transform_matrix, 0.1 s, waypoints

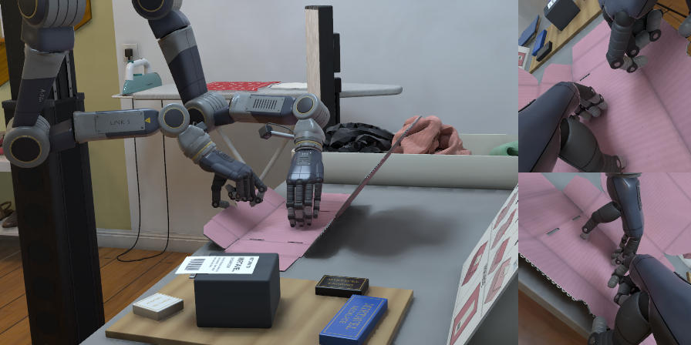R 352 1 797, 8 2 -100, 98 16 8, 27, tips 16 18 107, 16 76 108, 6 43 74, -10 40 66, -21 39 60. L 469 52 777, 2 0 -100, -12 99 0, 68, tips 14 -6 125, 22 -91 126, 4 -88 125, -13 -90 121, -27 -88 109. Base. Camera 954 -1437 1225, -35 91 -22, 94 35 -4
right matrix: -0.162 0.984 0.080 0.352 0.987 0.161 0.016 0.001 0.003 0.082 -0.997 0.797; gripper: 0.027; thumb: 0.016 0.018 0.107; index: 0.016 0.076 0.108; middle: 0.006 0.043 0.074; ring: -0.010 0.040 0.066; little: -0.021 0.039 0.060
left matrix: -0.993 -0.121 0.017 0.469 -0.121 0.993 -0.001 0.052 -0.016 -0.003 -1.000 0.777; gripper: 0.068; thumb: 0.014 -0.006 0.125; index: 0.022 -0.091 0.126; middle: 0.004 -0.088 0.125; ring: -0.013 -0.090 0.121; little: -0.027 -0.088 0.109
base: 0.000 0.000 0.000

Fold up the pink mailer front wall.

right matrix: -0.163 0.982 0.091 0.363 0.987 0.162 0.021 0.000 0.006 0.093 -0.996 0.806; gripper: 0.024; thumb: 0.015 0.020 0.105; index: 0.017 0.076 0.107; middle: 0.006 0.043 0.075
left matrix: -0.993 -0.118 0.001 0.466 -0.118 0.993 0.001 0.054 -0.001 0.001 -1.000 0.766; gripper: 0.075; thumb: 0.016 -0.001 0.125; middle: 0.005 -0.091 0.126; little: -0.028 -0.092 0.108
